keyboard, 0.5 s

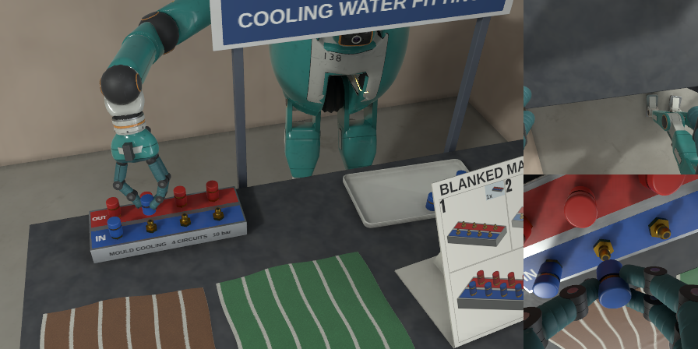R -233 760 829, 11 95 -30, 99 -13 -3, 15, tips 0 -16 144, 12 16 146, -12 16 146. L 723 611 1133, 1 99 -13, -100 0 -7, 126, tips 0 75 145, 12 -74 147, -12 -74 147. Base. Camera 877, 0 64 77, 100 1 0

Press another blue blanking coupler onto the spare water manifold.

R> a1 f14 s2 x14
